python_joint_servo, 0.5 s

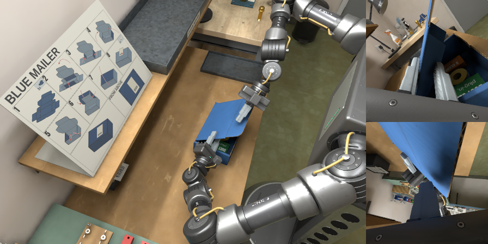R joints 95 22 -113 132 -24 -30 77, 398 41 226, 19 72 -66, -94 -6 -34, 0. L joints 58 45 -112 94 24 38 5, 460 100 130, 7 -100 0, -59 -4 -80, 24. Torso joints 771. Base. Camera 269 705 1073, 29 -52 -80, -87 -50 0
right.servo_j([1.656, 0.387, -1.966, 2.297, -0.416, -0.529, 1.346])
right.gripper.move(0.000)
left.servo_j([1.020, 0.786, -1.961, 1.641, 0.417, 0.667, 0.085])
left.gripper.move(0.024)
torso.move(0.771)
base.move(0.000, 0.000, 0.000)

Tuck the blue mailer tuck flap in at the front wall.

right.servo_j([1.517, 0.408, -1.988, 2.329, -0.375, -0.642, 1.217])
left.servo_j([1.023, 0.788, -1.943, 1.640, 0.404, 0.669, 0.138])
left.gripper.move(0.005)
